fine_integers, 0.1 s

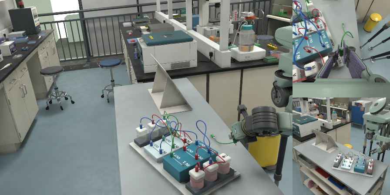R 592 235 167, 1 -74 -68, -100 -2 1, 11. Base. Camera 1002 1070 750, -9 -91 -41, -99 14 -8
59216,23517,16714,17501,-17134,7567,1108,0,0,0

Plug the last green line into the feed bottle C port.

63303,24511,16214,16353,-16225,8722,902,-5,5,-1
